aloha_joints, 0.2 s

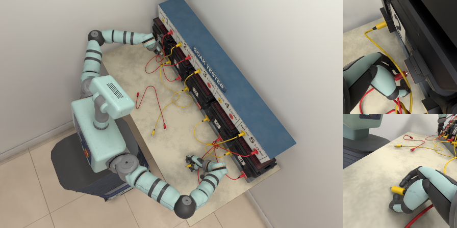R joints 101 90 -108 94 -58 96 79, 413 -334 -2, -57 4 -82, 7 100 0, 12, tips 15 23 90, 14 57 91, 6 37 62. L joints 88 87 -68 99 -123 87 -60, 617 365 49, 45 -48 -75, 9 -81 57, 10, tips 15 -24 90, 14 -56 91, 6 -37 60. Torso joints 110. Base. Camera 207 -455 1265, 20 32 -93, 87 -49 2
[1.534, 1.527, -1.194, 1.728, -2.149, 1.524, -1.050, 0.12, 0.015, -0.024, 0.090, 0.014, -0.056, 0.091, 0.006, -0.037, 0.060, 1.771, 1.577, -1.877, 1.642, -1.005, 1.668, 1.377, 0.14, 0.015, 0.023, 0.090, 0.014, 0.057, 0.091, 0.006, 0.037, 0.062, 0.110, 0.000, 0.000, 0.000]

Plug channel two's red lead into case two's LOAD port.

[1.533, 1.525, -1.195, 1.728, -2.151, 1.523, -1.048, 0.13, 0.016, -0.023, 0.090, 0.015, -0.055, 0.091, 0.006, -0.037, 0.061, 1.769, 1.575, -1.878, 1.639, -1.003, 1.668, 1.372, 0.15, 0.012, 0.022, 0.091, 0.014, 0.057, 0.092, 0.005, 0.036, 0.063, 0.110, 0.000, 0.000, 0.000]
